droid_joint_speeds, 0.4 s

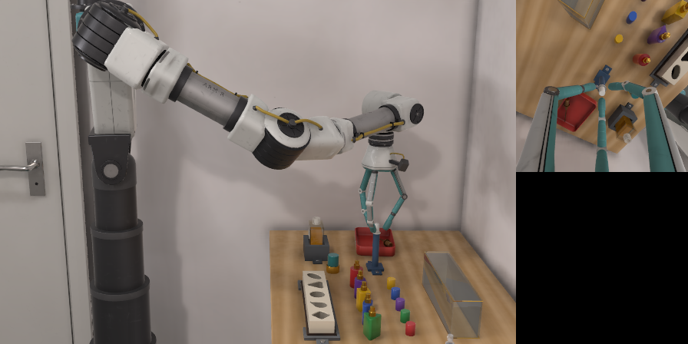R joints 56 10 -49 58 -137 97 38, 628 -18 113, 0 0 -100, -100 9 0, 29, tips 0 -21 200, 18 11 200, -18 10 200. Torso joints 497. Base. Camera 154 -1586 684, 11 96 -26, 99 -12 0

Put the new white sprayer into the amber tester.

[0.00, -0.01, 0.01, -0.01, -0.01, 0.00, -0.01, 0.84, 0.000, 0.005, 0.000, 0.000, 0.000, 0.000, 0.004, -0.001, 0.000, 0.000, 0.000, 0.000, 0.000]
